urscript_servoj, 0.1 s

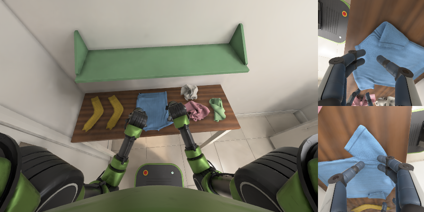R joints -22 -4 117 -14 -72 -153, 479 -76 863, 5 8 -99, -100 5 -5, 29, tips 0 -24 145, 12 22 147, -12 22 147. L joints -24 -12 125 -26 -78 -137, 431 112 871, 9 -6 -99, 94 34 7, 26, tips 0 22 145, 12 -21 146, -12 -21 146. Torso joints 621. Base. Camera 101 0 1612, 52 0 -85, 0 -100 0
servoj([-0.3919, -0.0749, 2.0395, -0.2471, -1.2504, -2.6784]) # right
rq_move(197) # right
set_thumb([0.000, -0.024, 0.145]) # right
set_index([0.012, 0.022, 0.147]) # right
set_middle([-0.012, 0.022, 0.147]) # right
servoj([-0.4269, -0.2100, 2.1870, -0.4606, -1.3527, -2.3847]) # left
rq_move(203) # left
set_thumb([0.000, 0.022, 0.145]) # left
set_index([0.012, -0.021, 0.146]) # left
set_middle([-0.012, -0.021, 0.146]) # left
set_torso([0.621])
set_base([0.000, 0.000, 0.0000])

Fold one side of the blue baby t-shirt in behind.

servoj([-0.4017, -0.0703, 2.0391, -0.2648, -1.2618, -2.6541]) # right
rq_move(196) # right
set_thumb([0.000, -0.024, 0.146]) # right
set_index([0.012, 0.023, 0.147]) # right
servoj([-0.4157, -0.2120, 2.1932, -0.4582, -1.3564, -2.3889]) # left
rq_move(202) # left
set_middle([-0.012, -0.022, 0.146]) # left
